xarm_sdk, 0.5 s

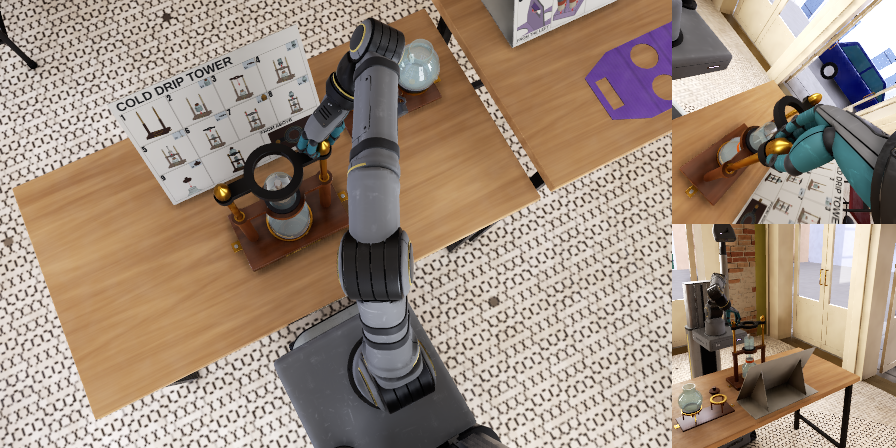R 450 -77 374, 0 0 -100, -11 99 0, 20, tips 13 25 104, 18 58 105, 3 58 106. Base. Camera 136 74 1210, 21 -12 -97, -48 -88 0
arm.set_servo_cartesian([450.5, -77.0, 374.4, -179.8, 0.0, -173.4])
arm.set_gripper_position(216)
arm.move_thumb(12.9, 24.8, 104.4)
arm.move_index(17.6, 57.9, 105.3)
arm.move_middle(3.5, 57.8, 105.6)
base.move(0.0, 0.0, 0.0)

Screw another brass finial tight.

arm.set_servo_cartesian([449.7, -75.3, 374.7, -180.2, 0.0, -224.3])
arm.set_gripper_position(33)
arm.move_thumb(14.1, 44.4, 96.9)
arm.move_index(17.5, 42.2, 100.5)
arm.move_middle(3.9, 47.3, 101.7)
base.move(0.0, -0.1, 0.0)
